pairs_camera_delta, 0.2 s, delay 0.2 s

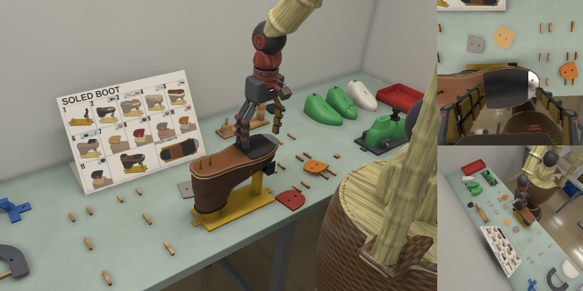R 113 -27 1134, -3 83 56, 82 -30 48, 105. Base. Camera 835, 2 -83 -56

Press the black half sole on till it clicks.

position x=-2 y=+1 z=+1 rotation rx=-0.1 ry=+0.1 rz=-0.1 grip=-51 | base forward=+0 left=+0 turn_left=+0.0
